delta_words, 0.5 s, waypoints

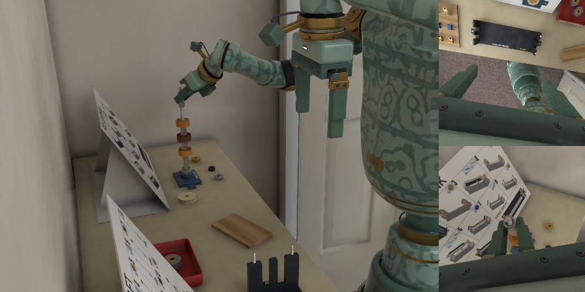R -126 409 1397, -63 64 44, 57 0 82, 17. L 139 252 732, -1 100 0, -24 -1 97, 110. Base. Camera 671, -2 37 93, 100 4 0

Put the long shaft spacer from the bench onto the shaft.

R down 38 near 1 tipaway 0 close 8 L right 0 B500500500
